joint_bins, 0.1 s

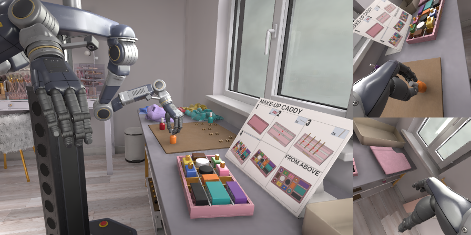R joints 81 69 -66 127 54 -99 49, 401 -331 1013, 0 0 -100, 94 -34 0, 96, tips 15 -12 123, 21 106 124, 4 106 125, -13 107 122, -28 104 102. L joints -5 -25 56 123 50 -85 -51, 266 344 810, -1 0 -100, -97 23 1, 10, tips 15 -34 124, 24 -59 125, 6 -59 126, -10 -40 66, -21 -39 60. Torso joints 558. Base. Camera 762 -610 1143, -43 87 -24, 89 45 2

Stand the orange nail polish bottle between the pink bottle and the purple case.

128 128 128 128 128 128 128 255 128 128 128 128 128 128 128 128 128 128 128 128 128 128 128 128 128 128 128 128 128 128 0 129 123 126 127 130 127 128 130 127 128 128 126 128 128 126 128 128 128 128
